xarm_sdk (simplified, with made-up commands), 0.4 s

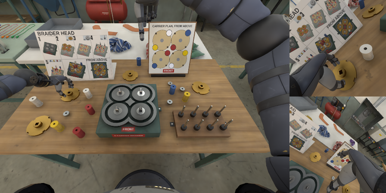R 611 10 369, 0 0 -100, 100 0 0, 96, tips 15 -12 123, 24 105 124, 6 106 125, -10 40 66, -21 39 60. L 588 454 41, 0 0 -100, -99 14 0, 54, tips 15 -12 124, 23 -81 125, 6 -82 125, -10 -40 67, -22 -39 60. Base. Head 0 52. Camera 126 0 570, 62 0 -78, 0 -100 0
right.set_servo_cartesian([611.1, 9.8, 369.0, -179.9, 0.0, 90.0])
right.set_gripper_position(850)
right.move_thumb(15.1, -12.3, 123.0)
right.move_index(23.9, 105.4, 124.4)
right.move_middle(5.9, 106.3, 125.3)
right.move_ring(-9.8, 40.4, 66.1)
right.move_little(-21.2, 38.7, 60.0)
left.set_servo_cartesian([587.7, 454.3, 41.1, 179.8, 0.0, -97.9])
left.set_gripper_position(478)
left.move_thumb(15.2, -12.3, 123.9)
left.move_index(23.3, -80.9, 125.1)
left.move_middle(6.0, -81.6, 124.8)
left.move_ring(-9.8, -40.3, 66.6)
left.move_little(-21.6, -38.7, 60.0)
base.move(0.0, 0.0, 0.0)
head.move(0.0, 51.7)

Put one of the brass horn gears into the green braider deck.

right.set_servo_cartesian([609.8, -20.8, 346.3, -180.0, 0.1, 90.0])
right.move_thumb(14.9, -12.0, 123.1)
right.move_index(23.1, 105.6, 124.2)
right.move_middle(6.0, 106.3, 125.3)
right.move_ring(-9.9, 40.5, 65.8)
right.move_little(-21.2, 38.6, 60.2)
left.set_servo_cartesian([589.1, 455.6, 27.7, 179.8, 0.0, -97.9])
left.set_gripper_position(379)
left.move_thumb(15.2, -18.9, 123.9)
left.move_index(23.3, -74.5, 125.1)
left.move_middle(6.0, -76.3, 124.8)
left.move_little(-21.4, -38.7, 60.1)
